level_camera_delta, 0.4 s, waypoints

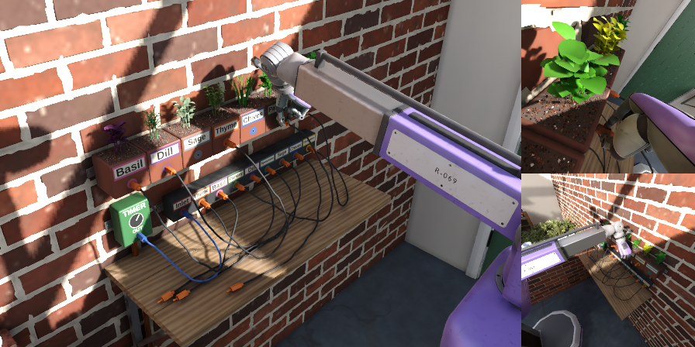R 66 613 1266, -26 96 7, 77 17 61, 0, tips 13 41 121, 16 63 122, 7 32 70, -8 29 65, -16 31 57. Base. Camera 878, 0 53 85, 100 0 0

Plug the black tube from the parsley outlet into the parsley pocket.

R492502506500507499500t507525487i506469488m500500500r499499500l500500502 B500499500
